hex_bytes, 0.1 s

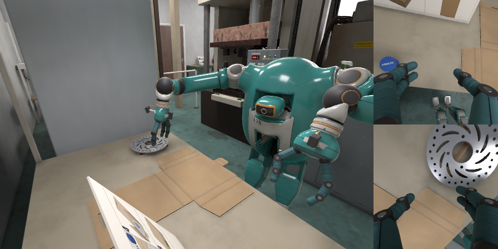R -134 359 747, -18 98 -2, 31 8 95, 83, tips 0 -51 145, 12 48 147, -12 51 147. L 250 318 364, -46 85 -25, -63 -12 77, 71, tips 0 44 145, 12 -44 147, -12 -44 147. Base. Camera 447, -1 37 93, 100 3 0

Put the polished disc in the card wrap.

8B38108037CE7C08D65C58008008008007F18098008108038008008008008008006EE800800800800800800800800800800800800
